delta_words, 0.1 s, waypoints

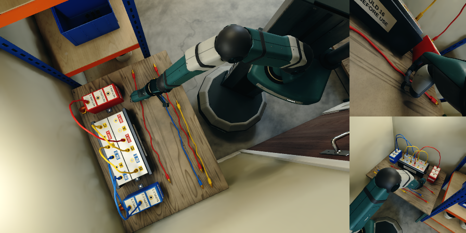R -188 1032 213, -17 98 5, -96 -15 -23, 0, tips 18 36 106, 19 51 108, 6 45 62. Base. Camera 1032, -1 99 12, 100 1 0

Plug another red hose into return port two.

R left 1 up 1 ccw 1 open 2t500495500i499511500m500499509 B501500500
